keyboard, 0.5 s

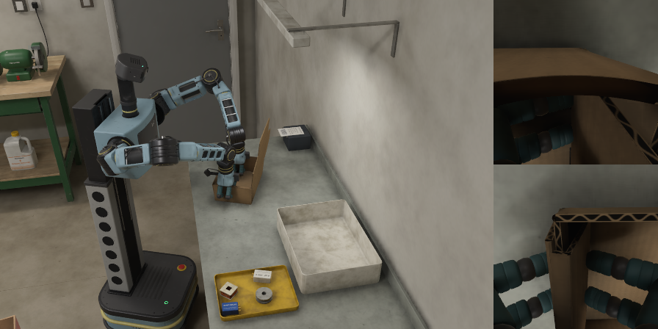R -108 1200 1657, 0 100 6, 21 -6 98, 17, tips 19 -18 107, 19 15 107, -19 14 106, -19 -18 107. L -59 1221 1875, 4 98 20, 20 -21 96, 3, tips 19 12 106, 19 -8 105, -19 -8 105, -19 11 106. Base. Camera 1222, -1 53 85, 100 2 0

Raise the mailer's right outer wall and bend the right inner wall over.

R> a3 f10 s8 k7 j2 x17 thumb 0 7 -4 index 0 -3 0 middle 0 -4 0 ring 0 6 -2 L> x3 ring 0 -1 -1
